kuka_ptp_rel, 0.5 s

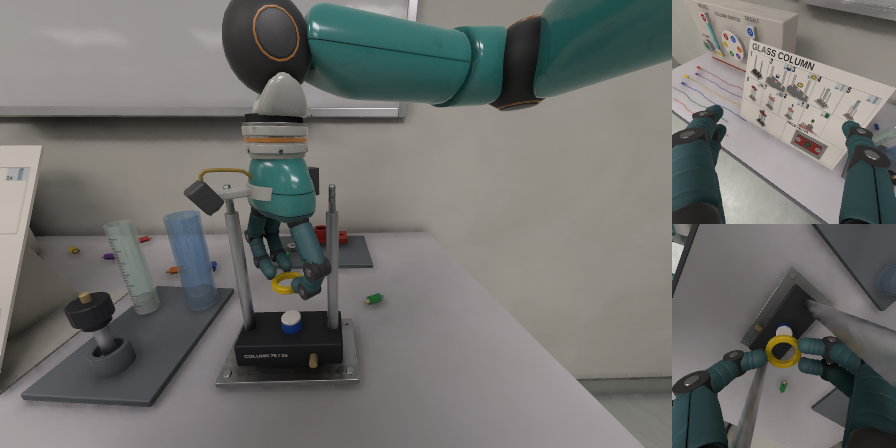R joints 75 61 -64 120 81 -89 73, 396 -171 893, 1 0 -100, 100 2 1, 30, tips 0 -25 129, 12 21 131, -12 22 131. L joints 52 77 -22 119 53 -64 134, 583 292 1103, 83 -14 -53, -17 -98 -1, 126, tips 0 75 145, 12 -74 147, -12 -74 147. Torso joints 469. Base. Head -41 21. Camera 178 -61 1058, 71 -61 -36, -65 -76 0

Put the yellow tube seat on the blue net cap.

R: PTP_REL {A1 -2.04, A2 -1.65, A3 -3.37, A4 -1.60, A5 -4.21, A6 2.57, A7 -0.12}
R: GRIP(14.6)
L: PTP_REL {A1 -0.09, A2 -0.09, A3 -0.09, A4 -0.05, A5 -0.08, A6 0.04, A7 -0.01}
